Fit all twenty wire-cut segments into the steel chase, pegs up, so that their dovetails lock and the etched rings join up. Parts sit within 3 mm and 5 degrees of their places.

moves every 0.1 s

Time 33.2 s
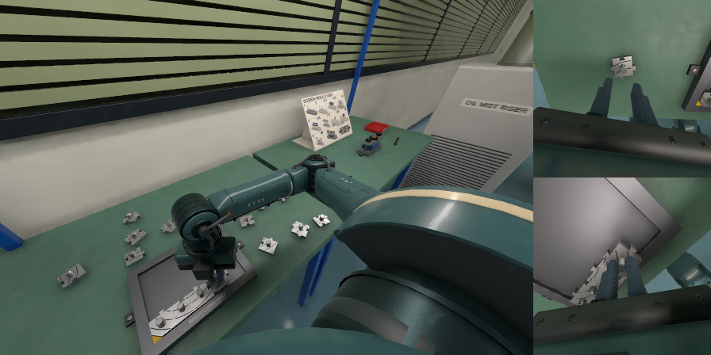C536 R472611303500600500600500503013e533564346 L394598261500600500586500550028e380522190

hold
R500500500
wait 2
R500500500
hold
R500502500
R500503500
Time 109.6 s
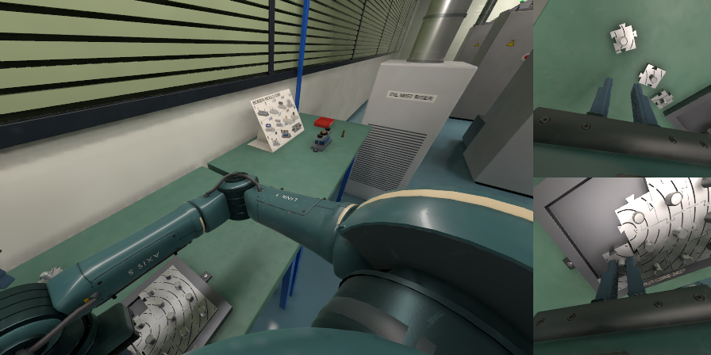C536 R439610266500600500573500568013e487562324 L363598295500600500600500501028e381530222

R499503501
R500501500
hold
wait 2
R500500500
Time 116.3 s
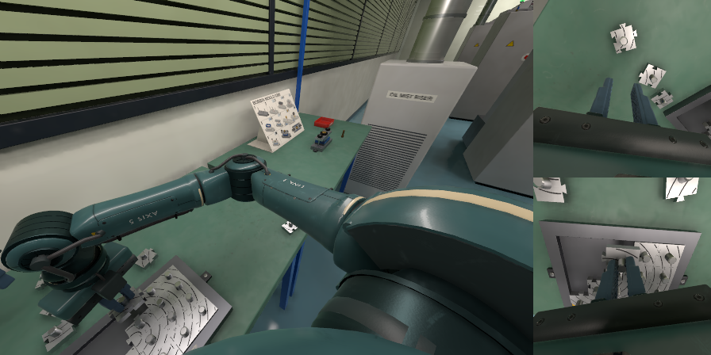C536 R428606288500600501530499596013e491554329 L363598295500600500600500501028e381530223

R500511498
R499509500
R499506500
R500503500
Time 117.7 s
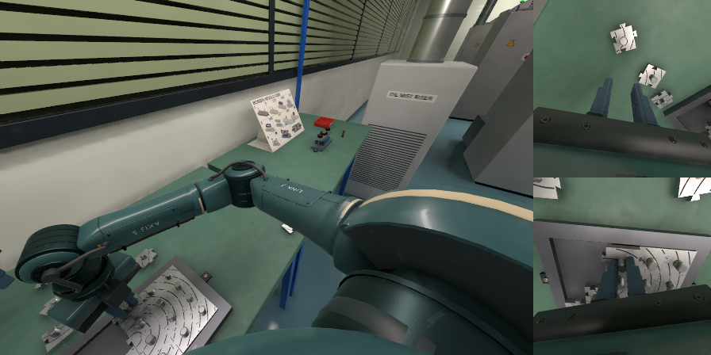C536 R427613287501600500528500596013e491557328 L363598295500600500600500501028e381530222

R500503500
R500504500
R500505500
R500504500500500500515
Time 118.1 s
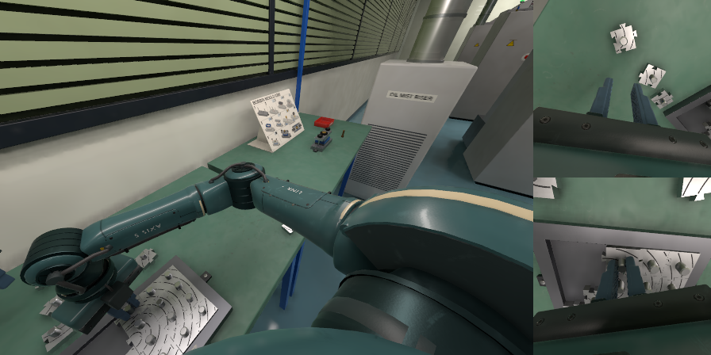C536 R427615287501600500528500596013e491558328 L363598295500600500600500501028e381530222

R500502500
hold
hold
hold
hold
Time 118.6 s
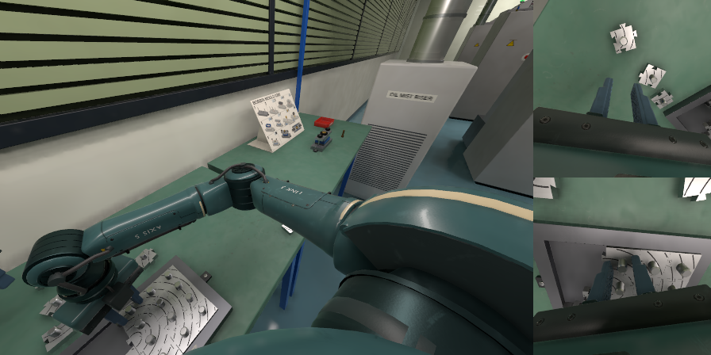C536 R427615287501600500528500596028e491559328 L363598295500600500600500501028e381530222

R500495500
R501490500
R501486501
R504483502
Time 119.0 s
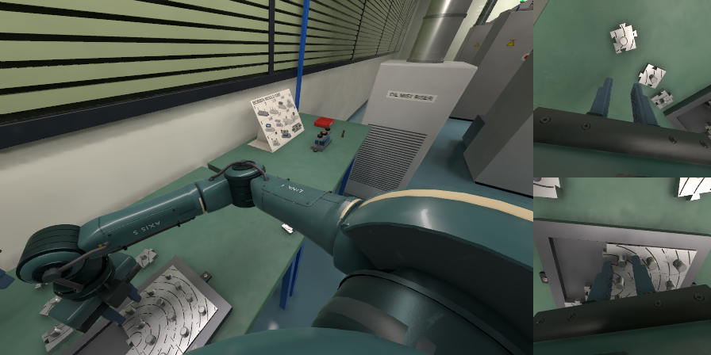C536 R428612287501600500528500596028e491557328 L363598295500600500600500501028e381530222

R513486508
R523491515
R535496523500499500500
R545499529
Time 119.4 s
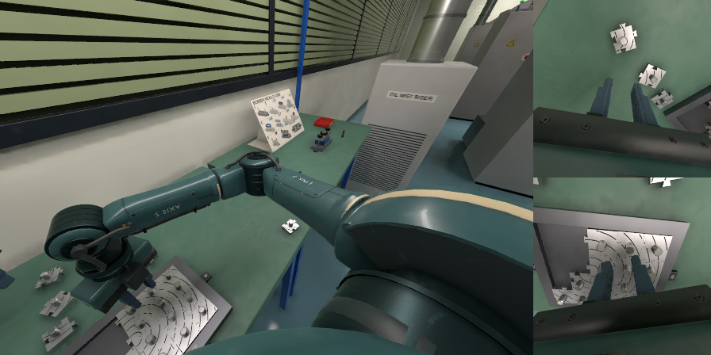C536 R438607294500600500527500596028e500555336 L363598295500600500600500501028e381530222

R551500532500498500500
R553500534
R553500534500498499500
R553500534500498499500
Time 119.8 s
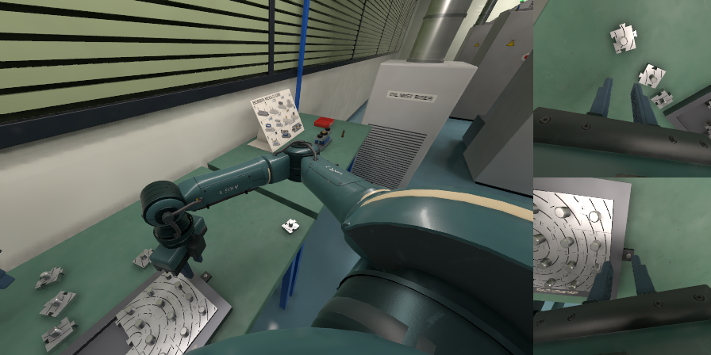C536 R460607309500600500525500597028e525554347 L363598295500600500600500501028e381530222

R553501534500498500500
R554501534500498500500
R554500534500498499500
R552500534500498499500
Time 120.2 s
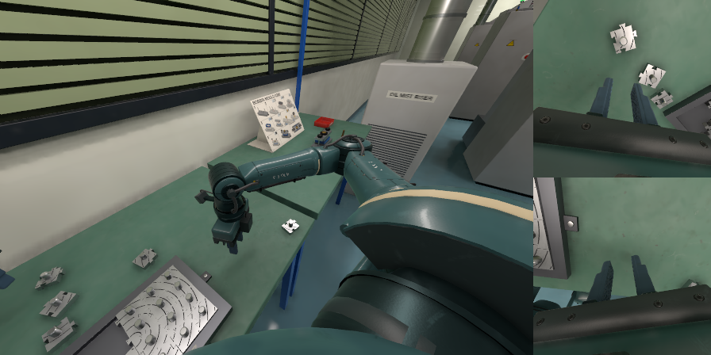C536 R484607324500600500522500598028e555552348 L363598295500600500600500501028e381530222

R553501534
R553501534500498499500
R551502533
R548505531500499500500
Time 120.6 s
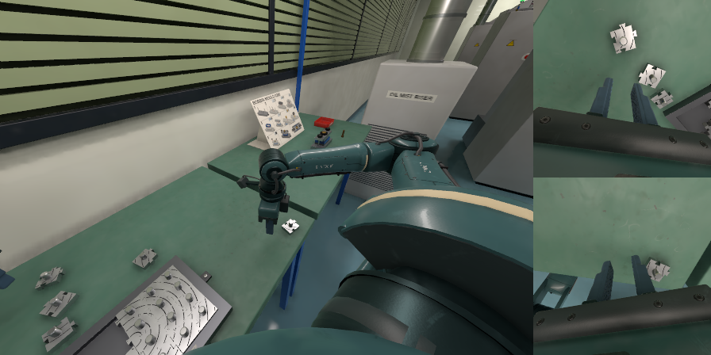C536 R504607337500600500519500598028e582547339 L363597295500600500600500501028e381530222

R540507526500499500500
R530507519
R517507511
R507505505
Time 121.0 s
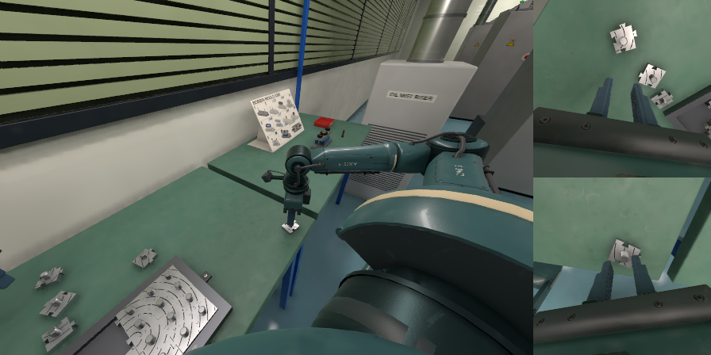C536 R520610348500600499519501598028e593543331 L363598295500600500600500501028e381530222

hold
R500501500
hold
hold
R500505500
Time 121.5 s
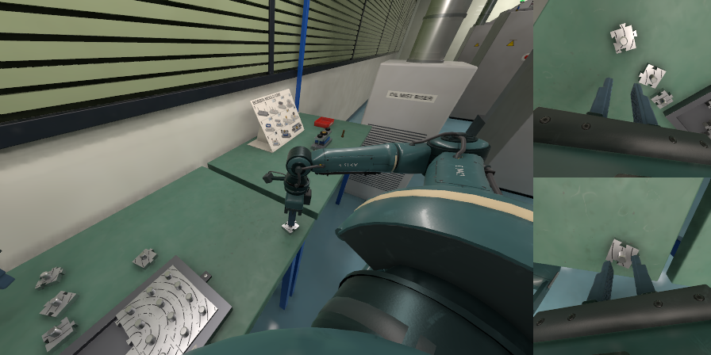C536 R521611348500600500519500598028e593543331 L363598295500600500600500501028e381530222

R499511499501499500500
R499513499
R500512500500500500500
R500509500
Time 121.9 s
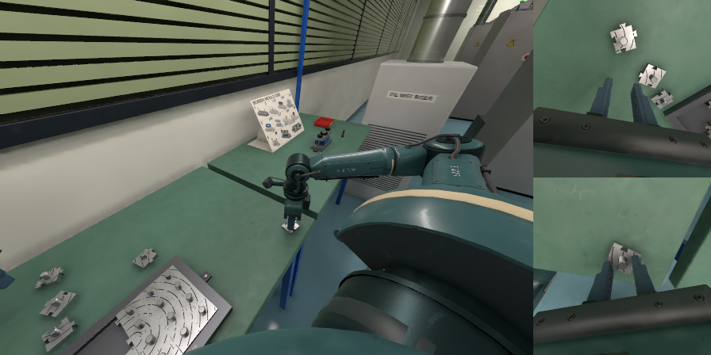C536 R521617348500600500518500598028e593544331 L363598295500600500600500501028e381530222

R499505500500500500472
hold
hold
hold
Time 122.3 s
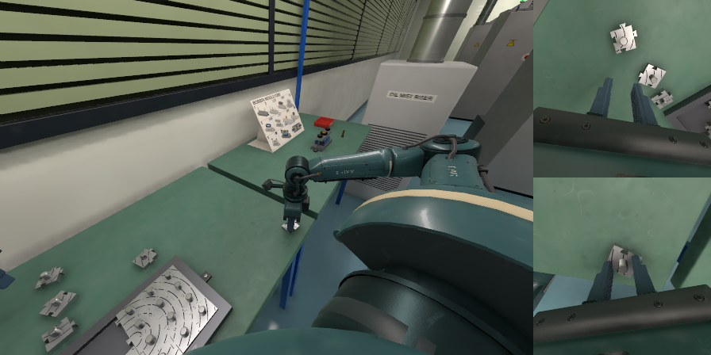C536 R521618348500600500518500598028e592545332 L363598295500600500600500501028e381530222

hold
hold
hold
hold
R500499500
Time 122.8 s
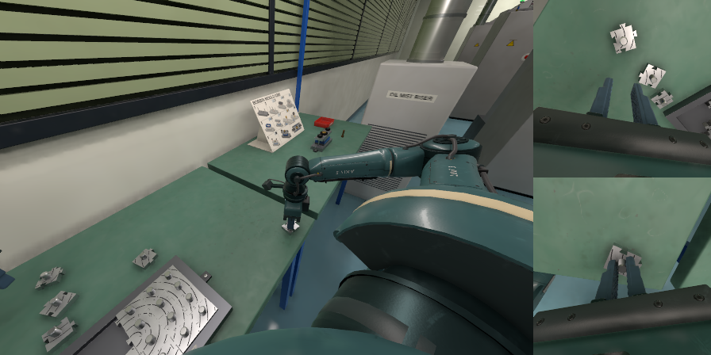C536 R521618348500600500518500598013e592545332 L363598295500600500600500501028e381530222

R500493500
R499485500
R496477497500502500500
R490472493500504500500
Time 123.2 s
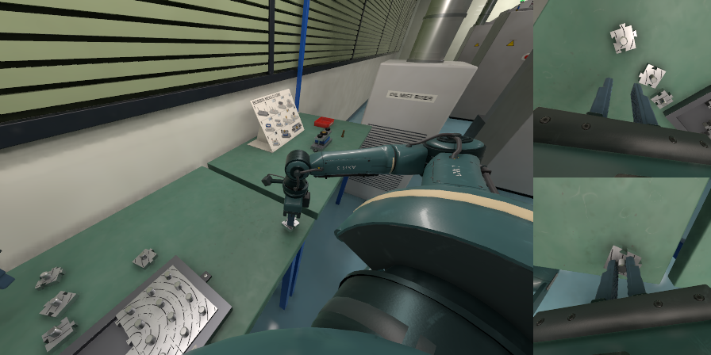C536 R520612348500600500519500598013e593544331 L363598295500600500600500501028e381530222

R479477486500508500500
R469485478500512500500
R459493471500515500500e465508524
R452498468500518500500e453507528
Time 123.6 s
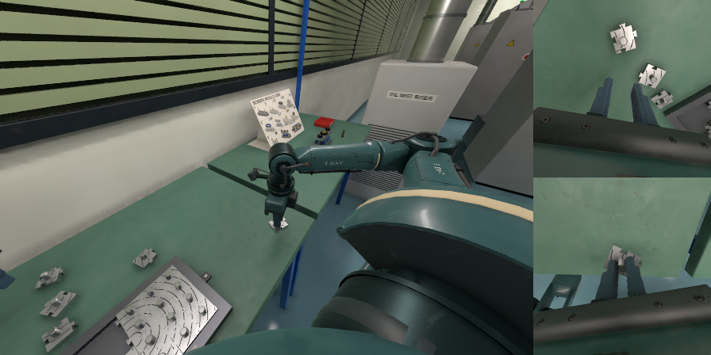C536 R510605340500600500533499594013e582546339 L363598295500600500600500501028e381530222

R449500466499519500500e444512526
R448499465499520501500e439513521
R449500464500520501500e437510516
R449500464500520501500e433512509
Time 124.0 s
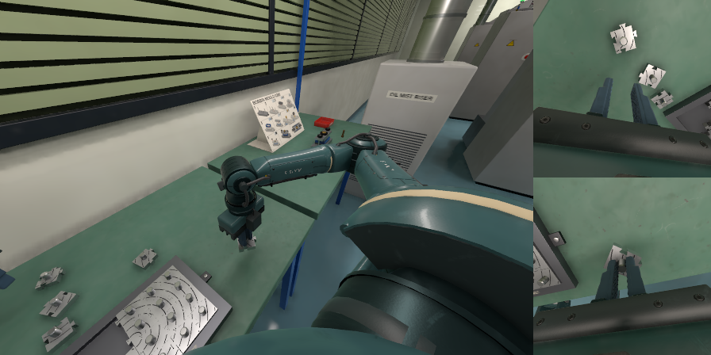C536 R484605322500600500562500579013e555551348 L363598295500600500600500501028e381530222

R449499465500520500500e433511503
R449499464500520500500e433507497
R449499464500520501500
R448499464500520501500
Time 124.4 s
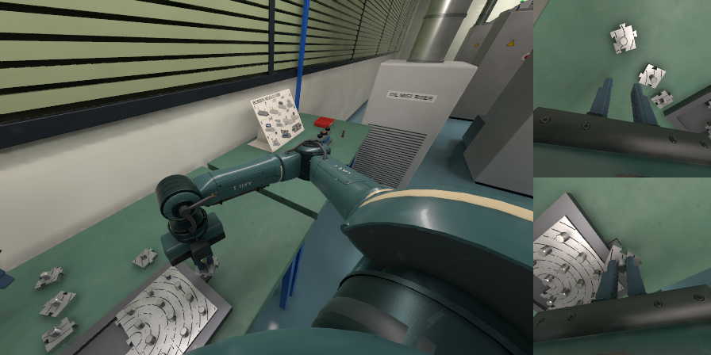C536 R462605306500600500583499556013e525555347 L363597295500600500600500501028e381530222

R449500465500519501500
R448500464499519501500
R449499464499520501500
R450499466500519501500
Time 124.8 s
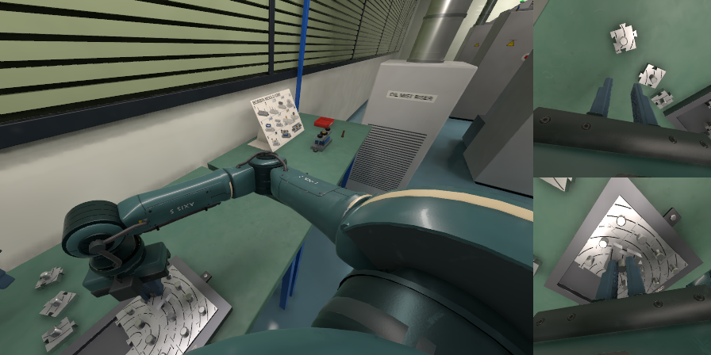C536 R442605292500600500594500533013e499557335 L363598295500600500600500501028e381530222

R457499471500516501500
R464500475500514500500
R475503483500510501500
R486507491500506501500
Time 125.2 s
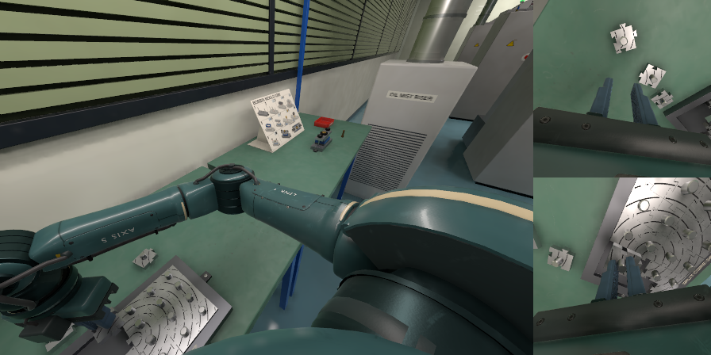C536 R424605280501600500600499510013e484556322 L363598295500600500600500501028e381530222

R494510497
R498510500
R499509501
R500507501
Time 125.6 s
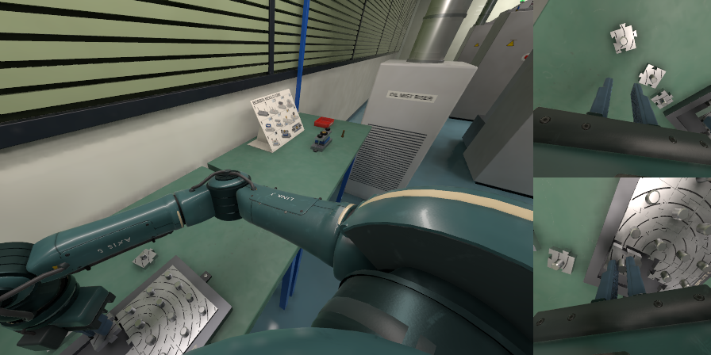C536 R421610278500600500600500506013e484559320 L363598295500600500600500501028e381530222

hold
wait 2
R500500500
hold
R500502500499500499500
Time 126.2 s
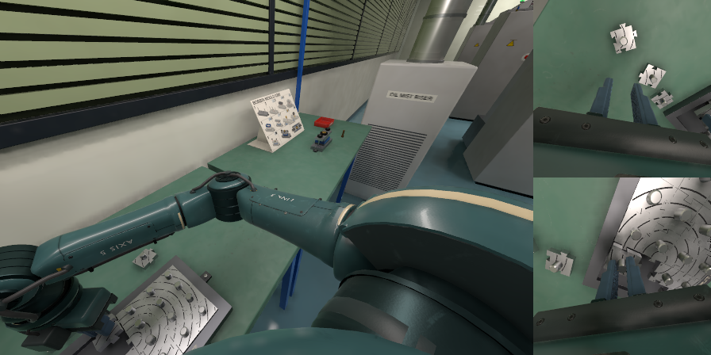C536 R421611278500600500600500506013e484559320 L363598295500600500600500501028e381530222

R500503500
R500504500
R500504500
R500504500
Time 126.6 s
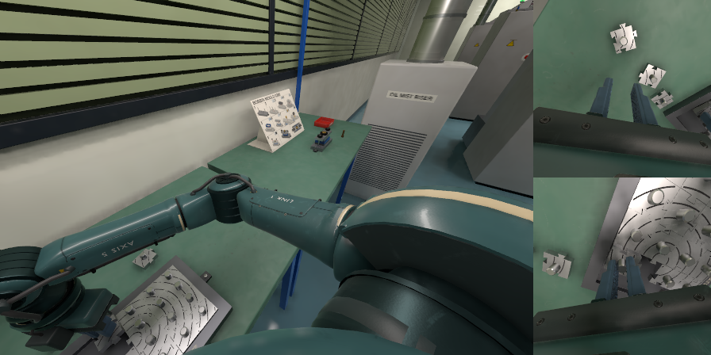C536 R421613278501600499600499507013e484560320 L363598295500600500600500501028e381530222

R500504500
R500504500
R500504500
R500503500500500500515
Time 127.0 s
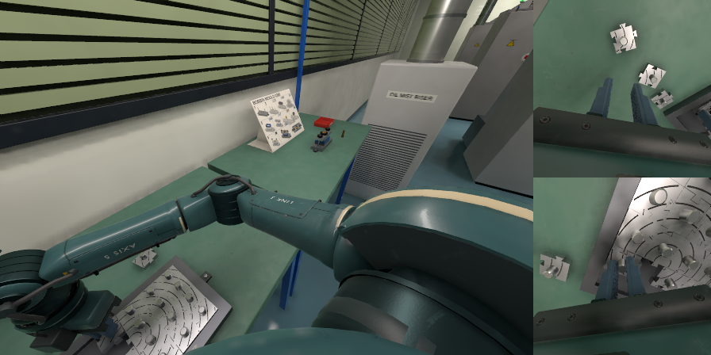C536 R421615278501600499600499507013e484561320 L363598295500600500600500501028e381530222

hold
R500501500
hold
hold
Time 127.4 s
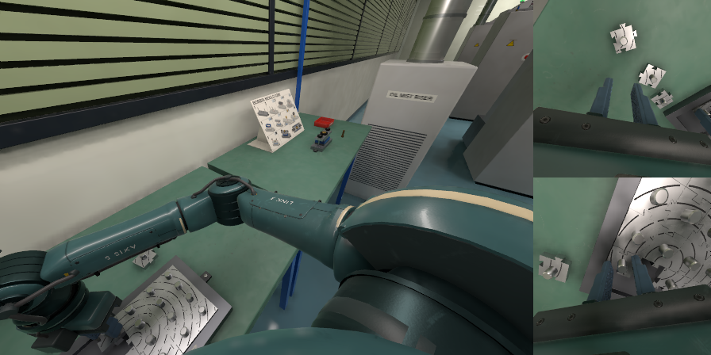C536 R421616278501600499600499507028e484561320 L363598295500600500600500501028e381530222

hold
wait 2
R500494500
R500489500 L501500500
R502484501 L504502500
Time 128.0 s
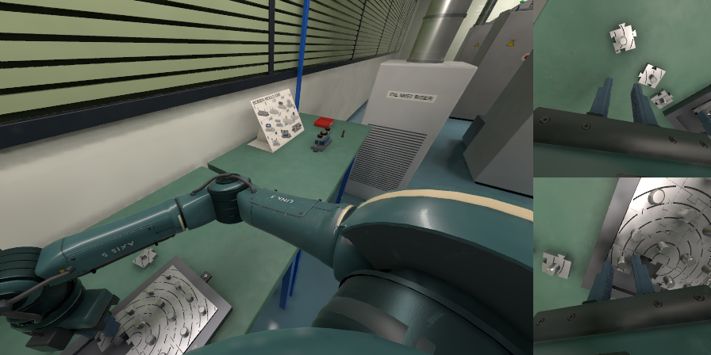C536 R421613278501600499600499507028e484560320 L363598295500600500600500501028e381530222

R506480502 L509505499
R518481507 L519513498
R532486513 L529521497
R544489519 L532524497
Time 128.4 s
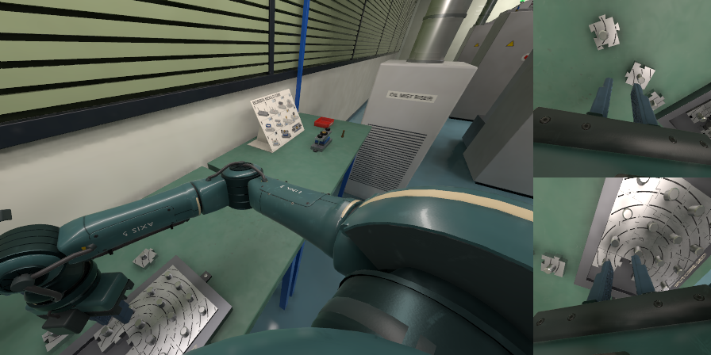C536 R432605283500600499600500507028e489557327 L373604294500600500600500501028e381531221

R553490521500500500500 L530524497
R558492522 L520517498
R559492523 L509509499
R559492524 L503504500
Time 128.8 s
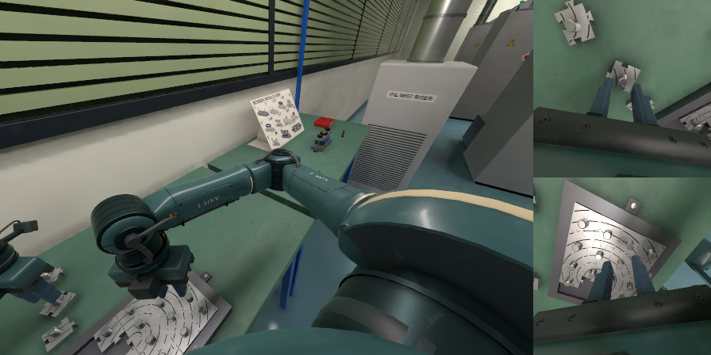C536 R454601291500600499600500506028e510557341 L380611293500600500600500501028e380534221

R557493523501500499500
R553493520
R546494517
R530496512
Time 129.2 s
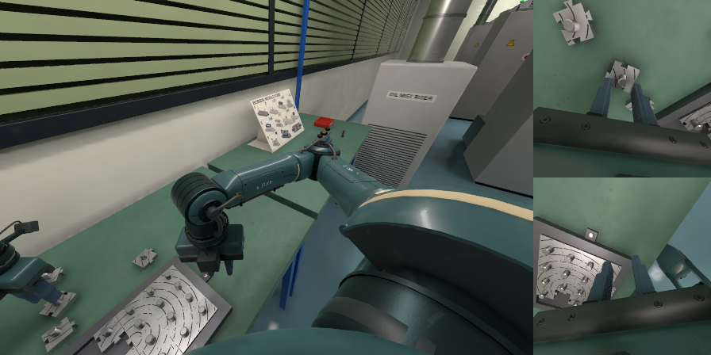C536 R478598301500600500600500506028e534555348 L380611293500600500600500501028e380534221

R516498506
R506500503
R501500501500500500500
hold
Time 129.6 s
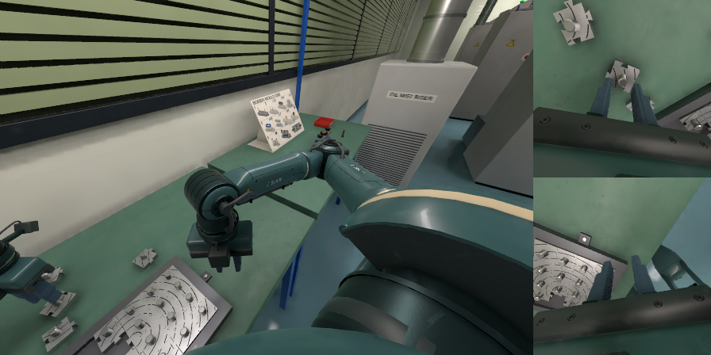C536 R481597302500600500600500506028e539555349 L380611293500600500600500501028e380534221

R500500500
L500501500
L500505500
L501510500
L501513500
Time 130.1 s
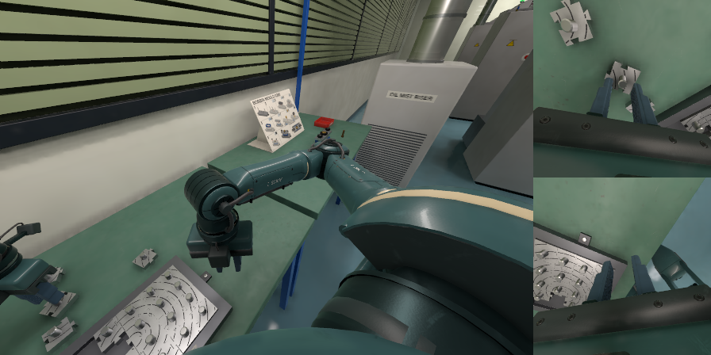C536 R481598302500600500600500506028e539555349 L381613293500600500600500501028e380535221

L500513500
L500509500
L500505500500500500472
hold
